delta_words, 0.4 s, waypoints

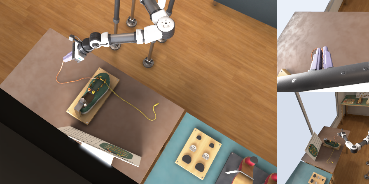R -274 1590 774, -75 64 -19, -6 21 97, 5. Base. Camera 1699, 7 93 35, 100 -8 0

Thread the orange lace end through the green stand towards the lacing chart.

R right 77 up 20 near 25 tipnear 8 cw 19 close 5 B500500500
